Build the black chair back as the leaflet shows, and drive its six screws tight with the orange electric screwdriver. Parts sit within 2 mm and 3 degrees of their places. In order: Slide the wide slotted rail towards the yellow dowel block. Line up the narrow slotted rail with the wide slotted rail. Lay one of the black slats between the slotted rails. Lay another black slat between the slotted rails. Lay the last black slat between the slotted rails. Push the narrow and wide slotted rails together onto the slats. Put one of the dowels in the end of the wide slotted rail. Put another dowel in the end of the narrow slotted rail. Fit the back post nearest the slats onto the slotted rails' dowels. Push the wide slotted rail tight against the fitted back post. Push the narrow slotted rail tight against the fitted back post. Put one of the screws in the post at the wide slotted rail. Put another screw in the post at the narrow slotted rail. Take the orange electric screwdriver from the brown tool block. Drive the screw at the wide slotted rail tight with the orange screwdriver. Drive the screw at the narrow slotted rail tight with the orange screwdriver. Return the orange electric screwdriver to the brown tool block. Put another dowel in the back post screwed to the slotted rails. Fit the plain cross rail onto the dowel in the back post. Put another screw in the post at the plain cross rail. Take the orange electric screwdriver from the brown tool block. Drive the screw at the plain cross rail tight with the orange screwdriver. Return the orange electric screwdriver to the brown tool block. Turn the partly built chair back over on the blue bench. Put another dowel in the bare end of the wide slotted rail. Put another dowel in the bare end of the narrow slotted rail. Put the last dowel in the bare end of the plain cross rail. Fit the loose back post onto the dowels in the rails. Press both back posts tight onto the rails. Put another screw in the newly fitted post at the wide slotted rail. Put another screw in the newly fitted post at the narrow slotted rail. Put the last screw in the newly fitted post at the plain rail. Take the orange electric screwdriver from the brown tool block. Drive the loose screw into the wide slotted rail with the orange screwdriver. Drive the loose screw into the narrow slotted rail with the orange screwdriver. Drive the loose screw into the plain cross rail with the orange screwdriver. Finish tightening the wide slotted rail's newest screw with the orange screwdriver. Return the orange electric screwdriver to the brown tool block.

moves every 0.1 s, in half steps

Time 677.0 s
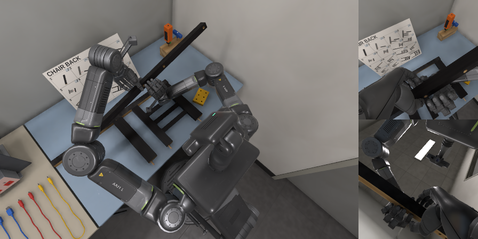C565 R477648364443419514549453427050t515514624i521580625m504580625r488580621l472582609e562673401 L472649361556582486552452429025t510476624i524436626m503435625r487436621l471437610e440635282

R525530492 Li496523491
R536544499494502496500 Lt507458481i496526490m501510496l502502499
R540542514484504487500
R538528530477506479500e558508509
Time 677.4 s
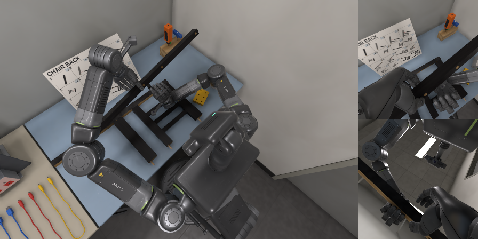C565 R483656365440422519546447429050t515514624i521580625m504580625r488580621l472582609e568678402 L472649361556582486552452430026t512474624i518433626m504435625r488437621l473440609e440635282

R528512538474506474500 Li501528489m501511496r500503499
R520500539473506474500 L489498504501500502500t506462484i503527490m501510497r500501500l499500500
R514496542473506474500 L467502515503498507500t506458481i504530488m501511496
R514496542473506474500 L445506528503498514500t505465486i505526491m501508497r500501500
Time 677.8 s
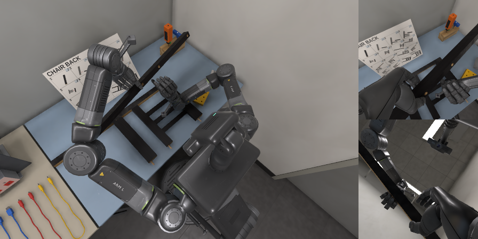C565 R487658375428440536531427440050t515514624i521580625m504580625r488580621l472582609e581677403 L469649363554583486554454430026t515475624i520433626m504435625r488439620l473441608e441634283

R514496542473506474500 L427508538505498517500t503466487i501524491r500503500
R516494541473506474500 L416512544506496521500t505462484i498525491m500509497r501505498e517494521
R514494542474506474500 L409516543507494523500t507458481i496525490m500510496r501507498l501502500e517492521
R514494542474506474500 L415526534508494527500
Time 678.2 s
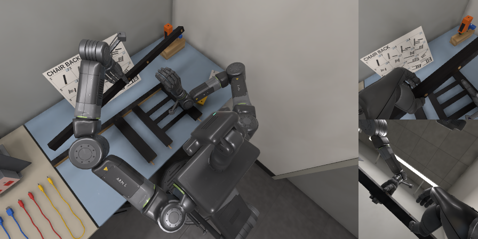C565 R490659385421463549514412455050t515514624i521580625m504580625r488580621l472582609e593673403 L452653372542590491561464429026t513475624i522434626m504435625r488437621l472439609e444633287

R514494542473508474500e550474495 L421546523509496529500i498526489l501502500
R514494540473508474500 L436566506511496528500i500527489l500501500
R510496537473506474500 L454582486510494526500
R507496534473506474500 L471592471509496522500i500528489l500499500
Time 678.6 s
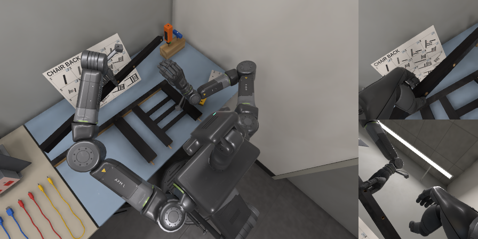C565 R493659394419489558494404474050t515514624i521580625m504580625r488580621l472582609e604668401 L437666375524597498569482430025t516475624i520433626m504436625r488440621l473441609e439640282

R506496530474508474500 L486592460506496521500
R502498527474508474500 L494592457506496519500e465538445
R501498523473508474500 L496590457506496519500e471534449
R497500519473506474500t501503500i500499500m500499500r500499500l500499500 L496578463506498515500e478534461
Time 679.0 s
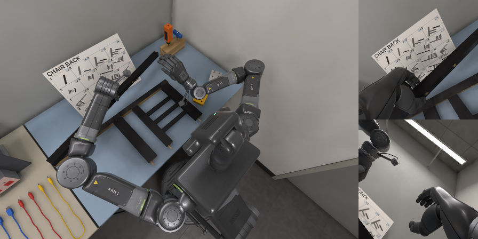C565 R493660400422512561478403491050t515514624i521580625m504580625r488580621l472582609e610664400 L435684368511599503572494431025t516475624i520433626m504436625r488440621l473440609e431648271

R494502517472506472500t501510500i500496500m500498500 L497558471504498511500e486528475
R491502514473506474500t501504500i500498500m500499500 L498528484e493510483
R489504511473508474500t500498500i501500500 L501510491t503461483i500526490m501508497e499504496
R487506510473508474500i500501500 Lt502468488i500522492m501505498
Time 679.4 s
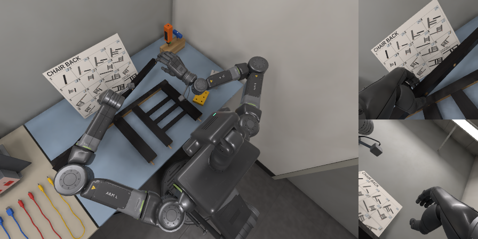C565 R492662405431542559458410515044t515519624i521577625m504578625r488579621l473581609e610658400 L434695364504600506573501432025t516475624i521433626m504436625r488440621l473440609e429652267

R486506508472508472500 Lt502470489i500521493m501505499r500503499
R483506507472506472500e475460503 Lt502468488i499522492
R483506505473506474500e469458504 Lt504466487i499523492m500507498r500505498
R482508503473508474500e464460501 Le501498502
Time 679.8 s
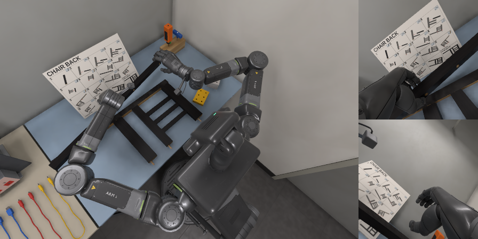C565 R489665406442563552445423532048t515515624i521578625m504578625r488579621l473581609e605651400 L434695364504600505573501432026t515475624i523434626m505435625r488438621l473440609e429652267

R481510501472508472500e460464501 Lt504465486
R480508499474506474500e459464499 L501494497501500502500t504464486
R478510498473506474500e454462497 L501496497t504463485m500507497l500501500
R475510497472506472500 Li497524491r501506498
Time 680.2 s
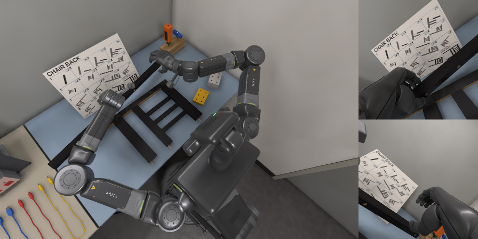C565 R485669407460584538433445551048t515515624i521578625m504578625r488579621l473581609e596643400 L434695364503600505573501432026t515475624i523434626m504435625r488438621l473440609e429652267

R475510497472506472500 Lt505462484m500508497
R475510497473508474500
R477512496474508474500 Lt505460483i496525490r500507497
R477512496474506474500 Lt505460482
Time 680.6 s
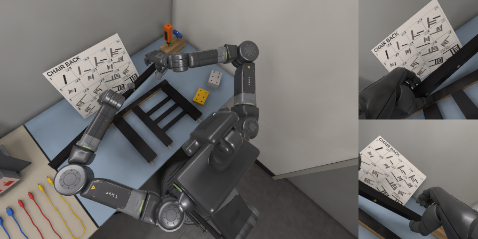C565 R480672406480596521428471563048t515515624i521578625m504578625r488579621l473581609e585637400 L434695364503600505573501432026t515475624i523434626m504435625r488438621l473440609e429652267

R475512497473506474500 Lt505459482i497526490
R480512497477506479500 Lt506458481i500528489m501509497
R484508498483506483500 Lt504462483i501526490m501507497r501503499l500499500
R490504497489504489500 Lt503458480i501529488m501508497
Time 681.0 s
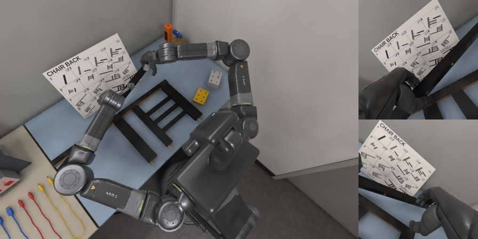C565 R476675405496600505428494569048t515515624i521578625m504578625r488579621l473581609e575635398 L433695364503600505573501432025t518475624i520433626m504436625r488441620l473440609e429652267

R495502498493502492500
R497502499494500496500
Lt502462483i502527489m501507497r500503499l500501500
Lt500469489i502524492m501505499r500502499
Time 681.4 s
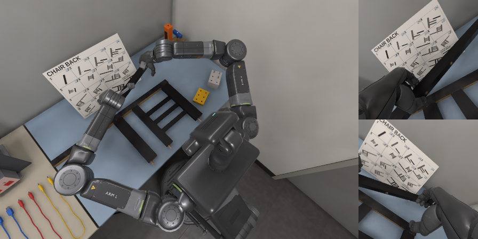C565 R475676405500600500428500570048t515515624i521578625m504578625r488579621l473581609e572635398 L434695364503600505573501432025t517474624i518433626m504436625r488441620l473440609e429652267

R501496497 Lt499469488m500505498
Lt500464486i498525491m500506498l499500500
Lt505460482i498525490m500508496r500506498
Lt506458481i498526490m500509497
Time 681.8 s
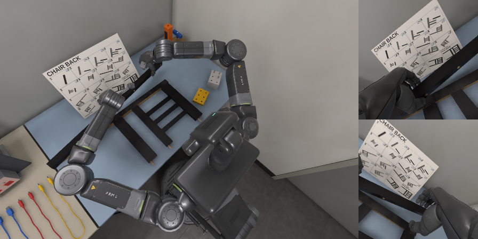C565 R475676405500600500428500570048t515515624i521578625m504578625r488579621l473581609e572635398 L434695364503600505573501432026t514475624i522434626m504435625r487438621l472440609e429652267

L499494498t506458481l501500500
Li499527489r501506498
Lt505462484i499525490m501507497
Lt504468488i499522492m501505498r501504498
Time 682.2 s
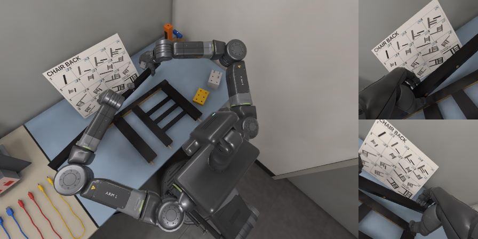C565 R475676405500600500428500570048t515515624i521578625m504578625r488579621l473581609e572635398 L433695364503600505573501432025t515475624i522434626m504435625r487439621l473440609e429652267

Lt504465487m500506498r501505498l499500500
R500500500e497498499 Lt505460482i498525490m500508497r501506498
R490516508498494501500e492506501 Lt505458481i498527489
R478536515496488501500
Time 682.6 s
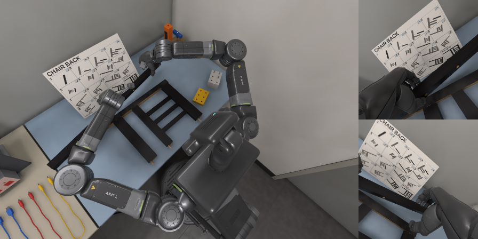C565 R475676405500600500428500569048t515515624i521578625m504578625r488579621l472581609e572635398 L433695364503600505573501432026t515475624i522434626m504435625r488439621l472440609e429652267

R471552520492484501500
R470554523493482503500
R468552523493482503500 Li491522491r500508497l501503499
R471550520494482502500
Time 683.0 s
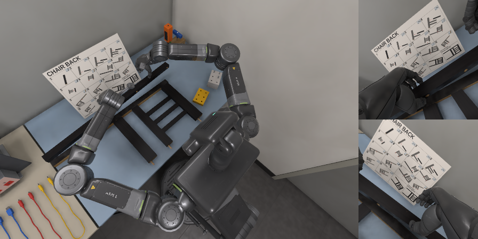C565 R469687410499600495420502560048t515515624i521578625m504578625r488579621l472581609e568644400 L433695364503600505573501432025t515476624i529437625m504436625r488437621l472438609e429652267

R479544513495488504500 Lt506456480i492523490l502504499
R490540506499494503500
R498532501e496512501 Lt505457480i495527489l500501500
R501526497
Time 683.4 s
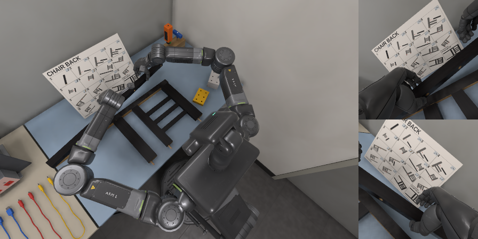C565 R464698413499600492415503553048t515515624i521578625m504578625r488579621l472581609e565649400 L433695364503600505573501432025t516475624i523435626m504436625r487439621l474441609e429652267

R501514497
Li504526490l499499500
hold
Rt500503500i500498500m500497500r500497500l500496500
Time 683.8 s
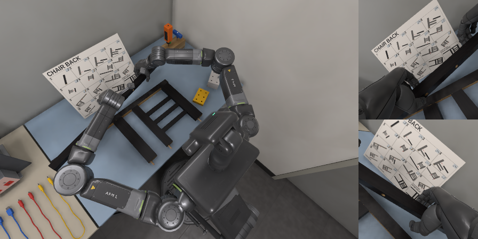C565 R464700413498600492416503554048t515515624i521578625m504579625r488579621l472581609e565649401 L433695364503600505573501432026t515475624i517434626m504436625r487440620l473441609e429652267

Rt500505500i500495500m500495500r500495500l500494500
Rm500495500l500494500
Rt500504500i500496500m500495500r500495500l500494500 Lt504458481i502527489
Rt500504500i500496500m500495500r500495500l500494500
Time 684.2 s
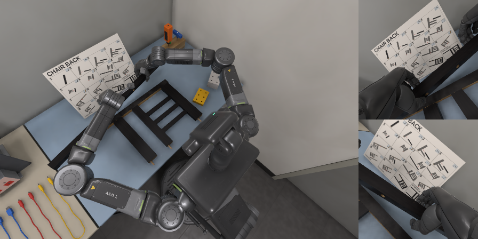C565 R464700413498600492416503554039t515520624i521573625m504574625r488574621l473574609e565649401 L433695364503600505573501432026t517475624i521434626m504436625r487439620l472440609e429652267

Ri500496500m500495500r500495500l500495500
Rt500500501i500496500m500495500r500495500l500495500
Rt500499500i500496500m500495500r500495500l500495500
Ri500496500m500495500r500496500l500495500 L504496499
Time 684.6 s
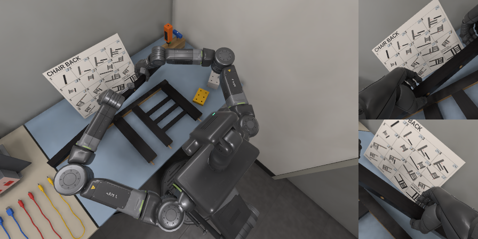C565 R464700413498600492416503554034t515519625i521569625m504567625r488568621l473567609e565649401 L433695364503600505574501432025t519476624i529435626m504436625r487439620l472440609e429652267

Ri500496500m500495500r500496500l500495500 Lt500457481i491527489
Ri500496500m500495500r500496500l500495500
Ri500496500m500495500r500496500l500496500
Ri500496500m500495500r500496500l500495500 Lt499457480i489527488m500505498r501506498
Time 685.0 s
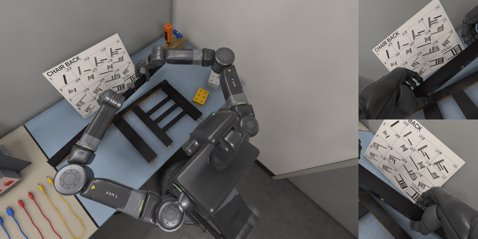C565 R465700413498600492416503554031t514516625i521564625m504561625r488563621l473561609e565649401 L433695364503600505574501433025t520477625i531436626m504437625r487440620l472440609e429652267

Ri500496500m500495500r500496500l500496500
Ri500496501m500499500r500496500l500495500
Ri500495500r500495500l500501500 Lt505457481i498526489m501507498r501508497
Rt500506500i500499500m500497499r500494500l500499500
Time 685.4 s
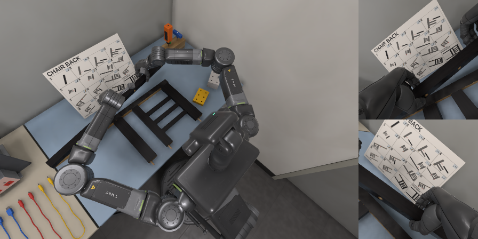C565 R464700413498600492416503553029t516516625i521560626m504560626r488559622l472558609e565649401 L434695364503600505573501432026t514476624i521434626m504436625r487439621l472440609e429652267

Rt500519497i500494497m501494498r500499499
Rt502532492i500489495m501491496r500497499 Lt505457480i495527488
Rt503541487i499484493m501490495r500495498l500498500
Rt503539487m500489495r500495498
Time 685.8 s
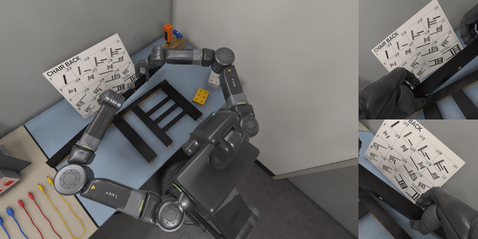C565 R464700413498600492416503553026t516518625i521559625m504559626r487559622l472558609e565649401 L434695364503600505573501432026t514476624i520434626m505436625r487439621l472440609e429652267

R502498499t503539487i499483493m500487495r501494498l501497499 Li504524491
hold
Rl501497499
Rt503539487 Lt503458481i500526490
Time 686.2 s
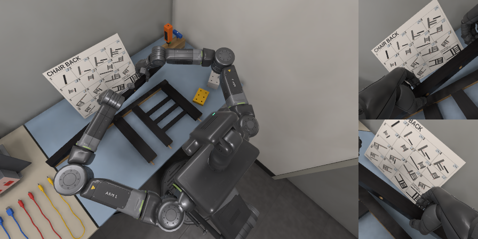C565 R465700413498600492415503553025t516518625i520559625m503559626r488558622l472557609e565650401 L433695364503600505573501432025t517475624i521434626m505436625r488439621l472440609e429652267

hold
B493501500
B482503500
B469506499
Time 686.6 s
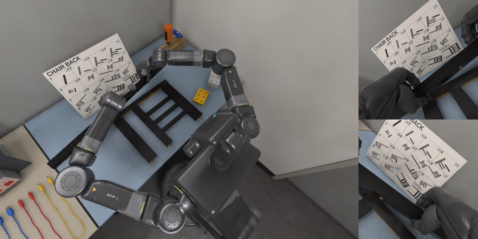C565 R467701410499600491415503553025t515518625i520559625m503559626r488558622l472557609e568650398 L436696361504600505573501432025t517475624i521434626m505436625r488439621l472440609e431652264

B457508499
B447509499
B440510499
B438511499
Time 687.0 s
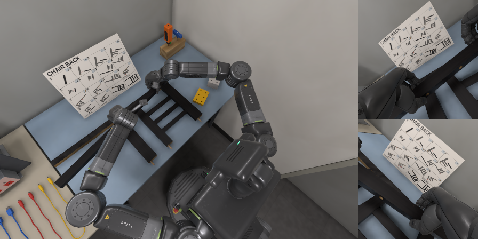C565 R482699390498600492415503553025t515518625i520559625m503559626r488558622l472557609e581649381 L451695341503600506573502432025t517475624i521434626m505436625r488439621l472440609e443651247

B437511499
B441511499
Lt501458480r501508496 B446510499
B455508499
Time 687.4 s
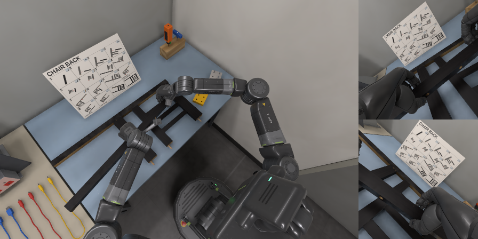C565 R497700369498600492416503554025t515518625i520559625m503559626r488558622l472557609e596650359 L465695321503600506573501431025t517475624i521434626m505436625r488439620l472440609e458652226

B465506499
B476504500
B489502500
hold
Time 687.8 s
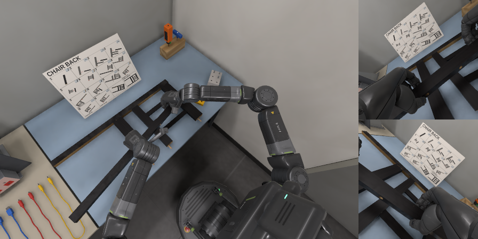C565 R502700362498600492416503554025t515518625i520559625m503559626r488558622l472557609e602650350 L470695314503600506573502431025t517475624i521434626m505436625r488438620l472440609e465652217

hold
hold
hold
hold
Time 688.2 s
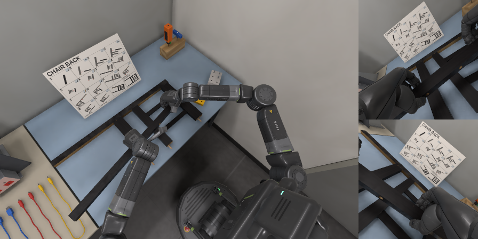C565 R501700363498600492416503554025t515518625i520559625m503559626r488558622l472557609e602650350 L470695315503600505573501431025t517475624i521434626m505436625r488438620l472440609e464652218

hold
Rt502539487i500484494m502487494r501493497 Lt500458481r501507497l501501500
hold
hold
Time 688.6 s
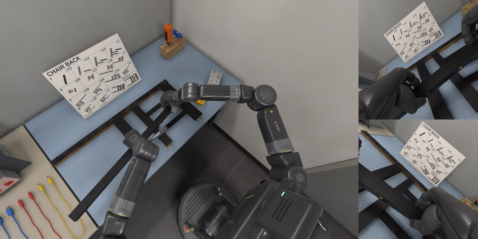C565 R501700363498600492416503554026t515518625i521559625m504559626r488558622l472557609e602650350 L470695314503600505573501431025t516475624i521434626m505436625r489438620l473440609e464652217

hold
R519508482502504499500 L512514487502506499500
R538520466504510499500 L523534476506512498500
R557534449507518497500 L534554465507520497500
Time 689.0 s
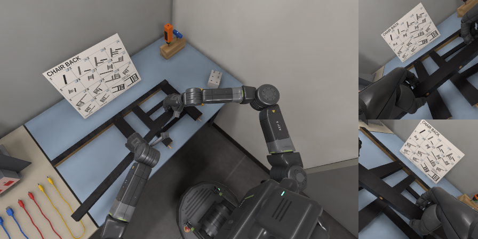C565 R506703359499600494418503558026t515518625i521559625m505558626r488558622l472557609e605650351 L473700311505600508569502428025t516475624i521434626m505436625r489438620l473440609e463654214

R566538439509522496500 L538562461509522496500
R566544439507520497500e532500505 L535564464507520497500
R557546447506518498500 L528560474505516496500
R538550466503512497500 L517554484503510497500
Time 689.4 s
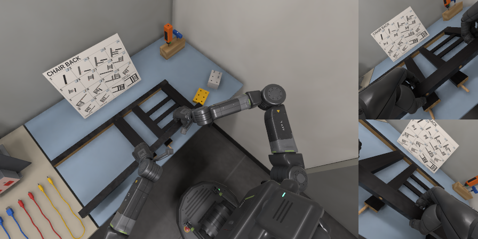C565 R518711349500600499426500567025t515518625i521559625m505558626r488558622l473557609e613650352 L478712306508599512560505420025t516475624i520434626m505436625r489438620l473440609e461663206

R519552484501506497500 L508550493e500522494
R507546495 L502538499500502500500
R503534497500502500500 L500526500
R501518497 L501512497
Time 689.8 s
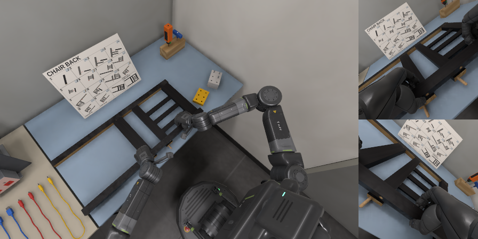C565 R520722347501600500428501569025t516518625i521559625m505558626r488558622l473557609e612654352 L479722305509599512558505419025t516475624i520434626m505436625r489438620l473440609e461667205

R501504497
hold
hold
L502498499
hold
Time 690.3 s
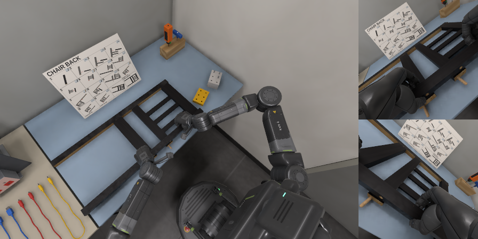C565 R520722347501600499428501569025t516518625i521559625m505558626r488558622l473557609e612655353 L479722305509599512558505419025t516475624i520434626m505436625r489438620l473440609e461668205

L502500499
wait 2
Lt499477494i500514496m500504499r500503499
L502500499t500501500i500501500m500501500r500501500l500501500
Li500499500m500499500r500499500l500499500
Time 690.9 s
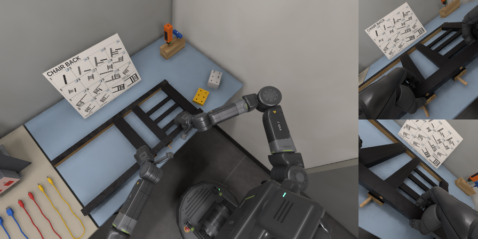C565 R520722347501600499428501569025t516518625i521559625m505558626r488558622l473557609e612655353 L479722305509599512558505419027t516477625i520434626m505435626r489438620l473440609e461668205

Lt500501500i500498500m500498500r500498500l500498500
Lt500501500i500498500m500497500r500497500l500497500
Li500498500m500497500r500497500l500496500
L502498499t500505499i500493499m500491499r500491501l500487500
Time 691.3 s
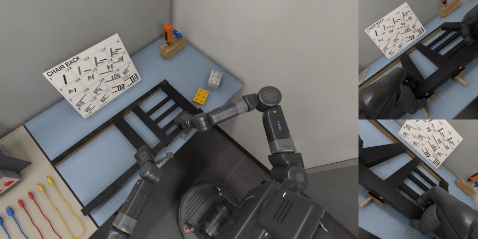C565 R520722347501600499428501569025t516518625i521559625m505558626r488558622l473557609e612655353 L480722305509599512558505419032t516479625i520431626m505433625r489435620l473437609e461668205

Lt499507499i500490499m499486499r499488501l499484500
Lt499505500i500492500
Li500497500m499496500l500493500
Ri499485494m500487493r500494497l502498499 Lm500501501r500498500
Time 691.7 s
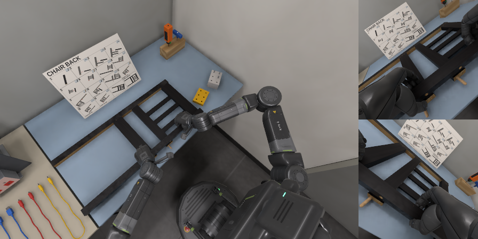C565 R520722347501600499428501569025t516518625i521559625m505558626r488558622l473557609e612655353 L480722305509599512558505419049t515485624i521422626m504420625r488423621l472421609e461668205

Lt500499500m500503501
L493498492498498501500
Rl501500500 L480498478497496503500
L469498465495494504500
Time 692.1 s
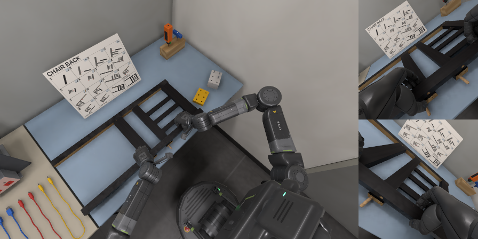C565 R520722347501600499428501569025t516518625i520559625m504558626r487558621l474557609e612655353 L478722303508599511559504420046t515484624i521423625m504423625r488423621l473420609e460668203

L461498457493492505500
L456498455491490506500
Rl499500500 L456498455491490506500e497486471
L456498455491490504500
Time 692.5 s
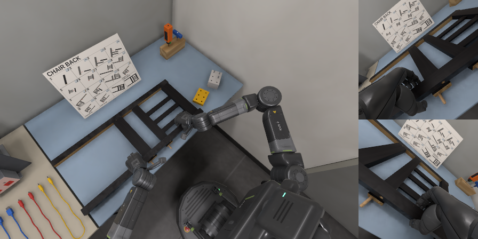C565 R520722347501600499428501569025t516518625i520559625m504558626r487558621l474557609e612655353 L470722295504600507564503423046t515484624i521423625m504423626r488423621l473420609e460666196

L456498455491490504500
L460496460493490505500
L470496469495492504500
L484498481
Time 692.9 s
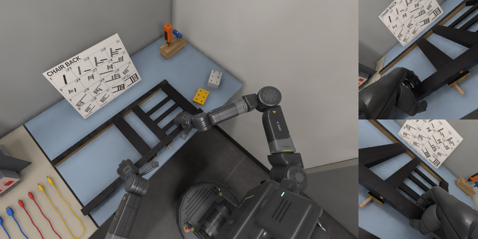C565 R520722347501600499428501569025t516518625i520559625m504558626r487558621l473557609e612655353 L460722286501600501569500428046t515484624i521423625m504423626r488423621l473420609e459665190

L493498492498498501500
hold
hold
Lt500495500i500505500m500505500r500505500l500505500
